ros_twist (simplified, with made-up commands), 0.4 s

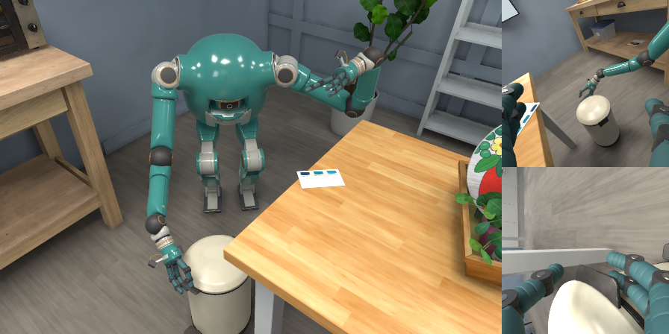R 791 -192 370, 73 41 -55, -34 -48 -81, 46, tips 0 -32 145, 12 31 147, -12 31 147. L 428 293 883, 37 -88 -31, -88 -23 -41, 126, tips 0 75 145, 12 -74 147, -12 -74 147. Camera 1533 -65 1468, -77 9 -63, 11 99 1

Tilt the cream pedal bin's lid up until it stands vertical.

right_twist: {linear: {x: -0.008, y: 0.011, z: 0.103}, angular: {x: 0.03, y: 0.06, z: 0.09}}
right_gripper: {position: 0.046}
right_thumb: {thumb_x: 0.000, thumb_y: 0.000, thumb_z: 0.000}
right_index: {index_x: 0.000, index_y: 0.000, index_z: 0.000}
right_middle: {middle_x: 0.000, middle_y: 0.000, middle_z: 0.000}
left_twist: {linear: {x: 0.000, y: 0.000, z: 0.000}, angular: {x: 0.00, y: 0.00, z: 0.00}}
left_gripper: {position: 0.126}
left_thumb: {thumb_x: 0.000, thumb_y: 0.000, thumb_z: 0.000}
left_index: {index_x: 0.000, index_y: 0.000, index_z: 0.000}
left_middle: {middle_x: 0.000, middle_y: 0.000, middle_z: 0.000}
